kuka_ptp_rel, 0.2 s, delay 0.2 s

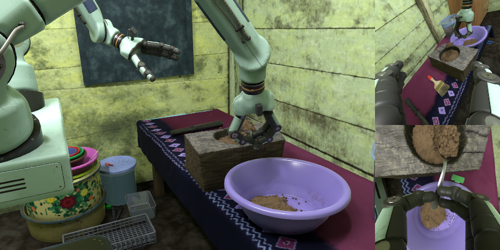R joints -30 63 -34 89 38 36 -23, 701 -51 176, 20 25 -95, 96 -25 14, 2, tips 0 -14 159, 15 8 158, -15 13 161. L joints 35 18 -4 126 65 57 -100, 560 338 376, 67 -58 -46, -74 -58 -34, 152, tips 0 92 177, 15 -91 178, -15 -91 178. Torso joints 335. Camera 186 -807 519, 35 88 -30, 92 -38 -4

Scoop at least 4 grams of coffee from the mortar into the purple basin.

R: PTP_REL {A1 2.68, A2 -2.02, A3 0.71, A4 2.00, A5 -0.16, A6 -0.79, A7 -2.91}
R: GRIP(0.6)
L: PTP_REL {A1 0.03, A2 0.06, A3 -0.01, A4 -0.04, A5 -0.03, A6 0.04, A7 -0.02}
